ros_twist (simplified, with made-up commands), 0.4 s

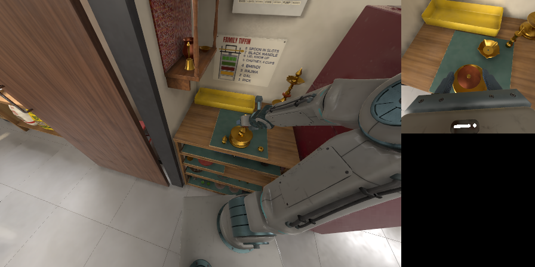R 497 -108 168, 65 2 -76, 3 -100 0, 68. Base. Camera 1 148 671, 65 -2 -76, -4 -100 0

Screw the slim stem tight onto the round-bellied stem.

twist: {linear: {x: -0.005, y: 0.000, z: 0.008}, angular: {x: 0.00, y: 0.02, z: 0.00}}
gripper: {position: 0.068}
cmd_vel: {linear: {x: 0.000, y: 0.000}, angular: {z: 0.000}}
